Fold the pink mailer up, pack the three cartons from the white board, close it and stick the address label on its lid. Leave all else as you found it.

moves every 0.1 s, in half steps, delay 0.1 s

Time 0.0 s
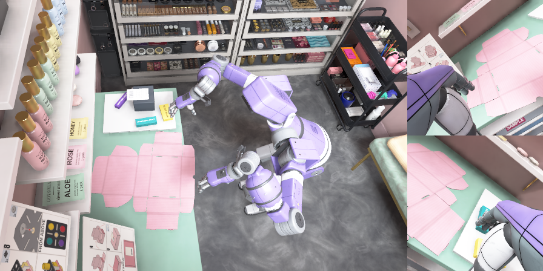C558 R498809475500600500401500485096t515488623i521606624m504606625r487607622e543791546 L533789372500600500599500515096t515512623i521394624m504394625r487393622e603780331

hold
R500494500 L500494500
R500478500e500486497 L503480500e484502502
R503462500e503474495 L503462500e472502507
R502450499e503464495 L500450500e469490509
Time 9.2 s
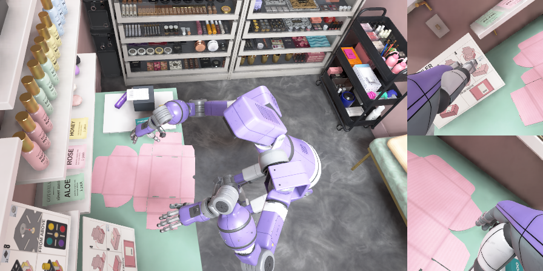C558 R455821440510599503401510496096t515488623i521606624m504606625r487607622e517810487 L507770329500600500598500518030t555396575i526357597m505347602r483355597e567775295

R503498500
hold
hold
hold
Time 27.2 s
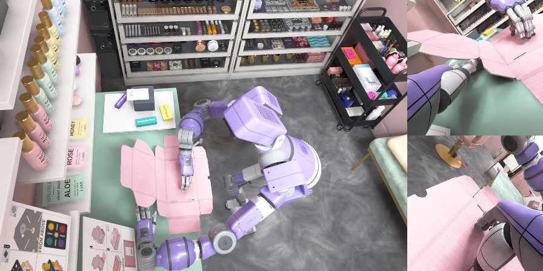C558 R503837401480598491525496403096t515489623i521598626m504606625r487607622e525820491 L465838340493595530523531408028t555396574i527354595m504351608r483355597e540798320

R502518503505500493500i502495501 L524524473482512497500
R501518502505498491500i502494502 L543530464475514494500e525498470
R501518502505498491500 L558518474473510496500m500501500
R501518502505500491500i502493502 L565500492479506496500m500497496
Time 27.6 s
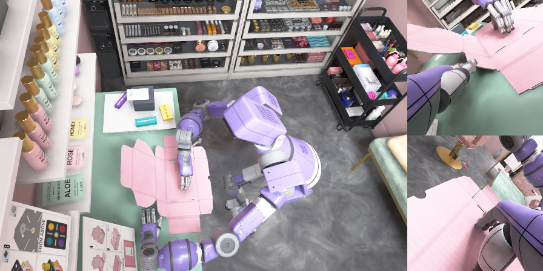C558 R503837401484598492525496403096t515488623i521598626m504606625r487607622e525820490 L472842334497599517516517403029t555396574i527354595m504350606r483355597e543798317

R501518502505500491500t504501500i502494501 L562480504488502497500m500496495
R502518503505498491500 L552466514495500497500i500501501
R502518503505498491500i502496501 L549462523496500498500
R502518503505500491500t505502500 L546464532497502500500i501501500
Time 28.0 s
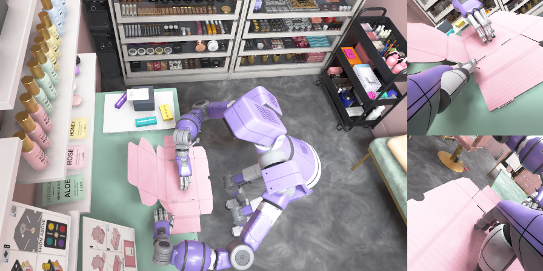C558 R502837401490599494525496403096t515488622i521597626m504606625r487607622e524819489 L485838335499600507515507401028t555396574i526356597m504350606r483355597e556800305

R502518503505500491500t506502500 L542470540499502498500i502500499
Rt505503501i502496501 L536480548499502498500i503500500
R504518502505500496500t504503501i502496501 L525496557496500498500m500500499
Rt503503501i502497500 L515512560494500499500i500500501m501496495e497502502
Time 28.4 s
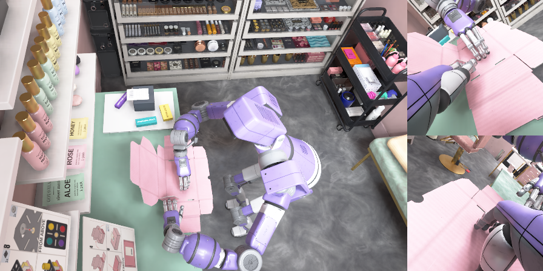C558 R502837401494600495525497403096t516488622i521598627m504606625r487607622e523819488 L494832344499600504515504401027t555396574i527357597m503351607r483355597e563799301

Ri502498500 L506524562494502499500i499500500m501495493
Rt503503500i502499500 L499524547496502498500m500495493
Ri502497501 L497512515499500498500
L497496480503500500500m500497496
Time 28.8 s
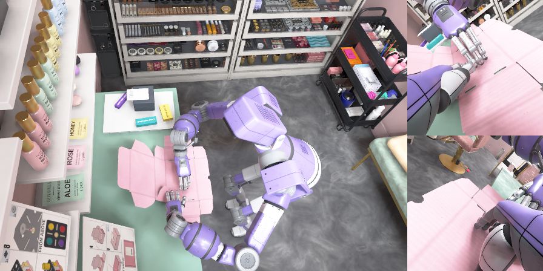C558 R502837401495600496525497403096t515489622i521599626m504607625r487607622e523818487 L495836355500600500514500401028t555396574i527357597m504349606r483355597e562800302

Rt502503501i502497501 L496482447506500501500r499500500
R506518501503498498500t503504501 L505476442
R507518499503496498500t505503501 L524480463503498500500
R508518501502494499500t503504500 L543484489500496500500
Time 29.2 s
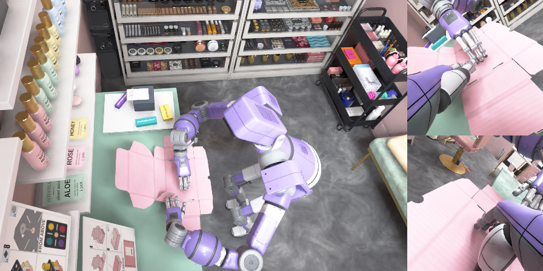C558 R502837401495600496525497403096t516488622i521599626m504607625r487607622e522818487 L496832345499600503515503401028t555396574i527357597m504350606r482355597e564799300

R513518500502492499500 L561488513497494500500
R514518499502490499500t502504501 L570490526496494498500
R514518499503490498500 L575492530496494498500
R512518498503492498500i502498500 L557494524497494500500e545476482
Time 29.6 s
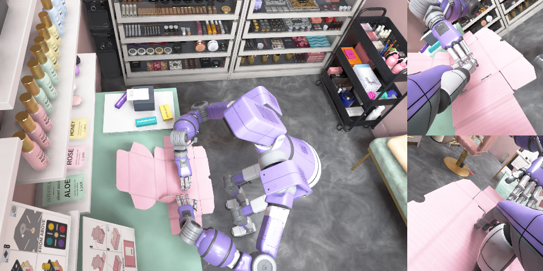C558 R503837401495600495530497405096t517488621i521598626m503606625r487607622e522818487 L510829348499600501519501402028t555396574i527357597m504350606r482355597e575796295

Ri502499500 L530496512
hold
Ri502498501
Ri502497501
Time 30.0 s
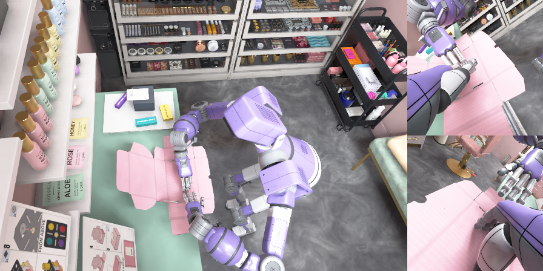C558 R504837401495600495532497405096t517487622i521599626m503606625r487607622e522818486 L516829351499600500521500402028t555396574i527357597m504350606r482355597e581793292

Ri502498501m502500501
hold
Rt501504501 L499502498
Ri502499500
Ri502500500
Ri502501499m502500500 L499500498
hold
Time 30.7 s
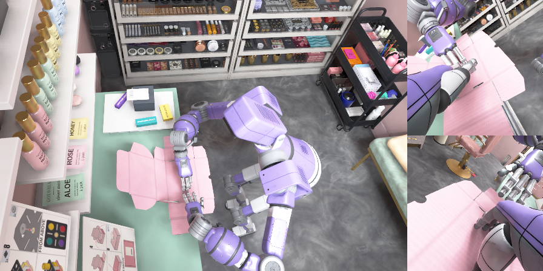C558 R504837401495600495532497405096t517487622i521598626m503606625r487607622e522818487 L516829350499600500521500402028t555396574i527357597m504350606r482355597e581793292

hold
Ri501500500m502499500
Ri500499501
Ri500498501m502499501
Ri500497501
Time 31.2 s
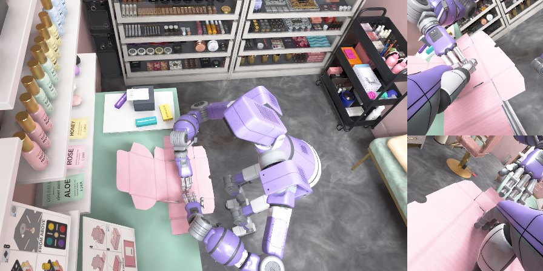C558 R504837401495600496532497405096t516488622i521599626m504607625r487607622e522818486 L516829350499600500521500402028t555396574i527357597m504350606r482355597e581793292

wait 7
Rm500499501
hold
Le498514504
Le496534511
Le492548516
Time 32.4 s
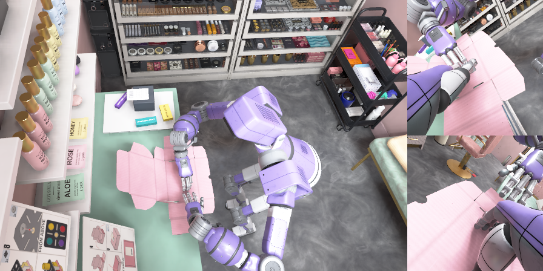C558 R504837401495600495532497405096t516487622i521598626m504606625r487607622e522818486 L516829350499600500521500402028t555396574i527357597m504349606r482355597e581794293

Le492556522
Le488558527
Ri501498500 Le486564534
Le483564539
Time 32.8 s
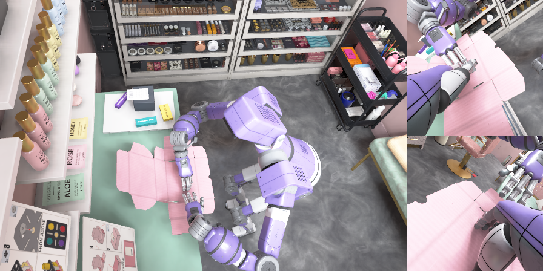C558 R504837401495600495532497405096t516487622i521598626m504606625r487607622e522818486 L516829350499600500521500402028t555396574i527357597m504349606r482355597e580806297

Le479564545
Ri500496502 L499500498499500498500e474562551
Ri500495502 Le472560558
Ri500497501 Le469554561
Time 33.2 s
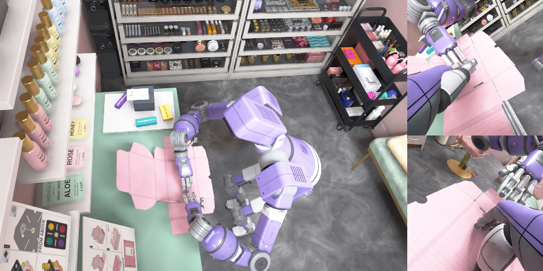C558 R504837401495600495532497405096t516487622i521598626m504606625r487607622e522818486 L516829350500600500521500402028t555396574i527357597m504349606r482355597e576820307

Ri501499500 Le474540551
Ri501502499
Ri501504498
Ri501506498 L500502500
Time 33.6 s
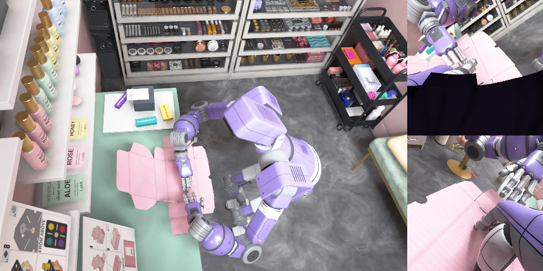C558 R504837401495600495532497405096t516487622i521596627m504606625r487607622e522818486 L516829350500600500521500402028t555396574i527357597m504349606r482355597e571828317

Ri501507497
Ri501509497
Ri501510497
Ri501510496
Ri500509496
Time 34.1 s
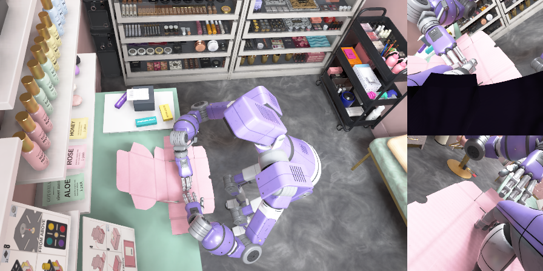C558 R504837401495600495532497405096t516488622i521601626m504607625r487607622e522818486 L516829350500600500521500402028t555396574i527357597m504349606r482355597e571828317

Ri500502499 L520510502507500502500e533506489
L564532510519500505500e603508466
Ri500501500m500499500 L601548517528500506500e661502458
L611550521532500505500e671512494
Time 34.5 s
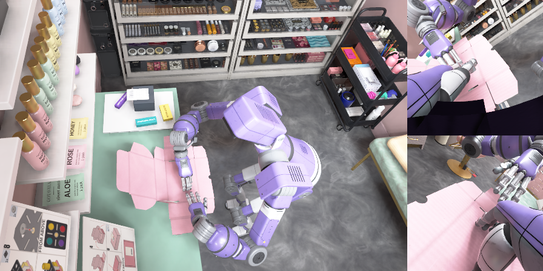C558 R504837401495600495532497405096t516488622i521604625m504607625r487607622e522818486 L522832351498600506521507402028t555396574i527357597m504349606r482355597e582829313

L611550521533500507500e660528541
Rm500500501 L611554521533502507500e653532573
L598562524529500505500e635524589
L568578530524494504500
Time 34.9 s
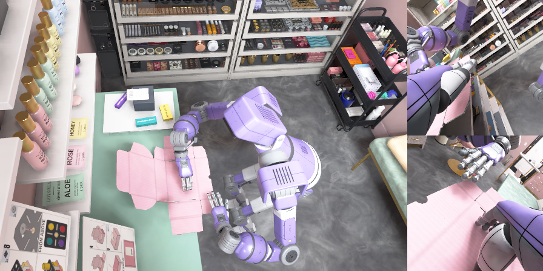C558 R504837401495600496532498405096t516488622i521606624m504606625r487607622e522818486 L546843357493595530520531407028t555396574i527357597m504349606r482355597e617834319

L530582535518488503500
Rm501500501 L498570532514488502500
L473548527510488503500
L451530521506486501500
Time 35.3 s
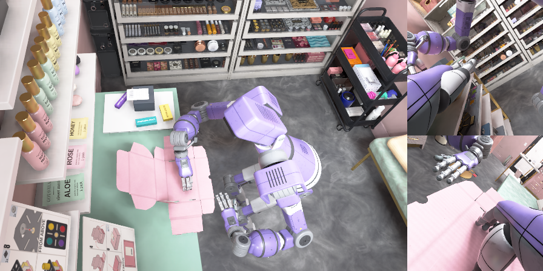C558 R504837401495600496532497405096t516488622i521606624m503606625r487607622e522818486 L555858364487589544525546415028t555396574i527357597m504349606r482355597e633837336

L447508517502488499500
L460482511500490500500
L478462502497496500500
L489444493493504498500e472500471
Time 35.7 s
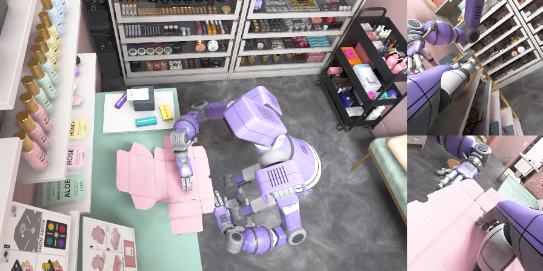C558 R504837401495600496532497405096t516488622i521606624m504606625r487607622e522818486 L545861368483588545532548418028t555396574i527357597m504349606r482356598e628841339

Rm501500502 L486434486488510497500e455496454
L477430480485512497500e437490437
L469436477485514497500e424484430
L462442474483514495500e412480432
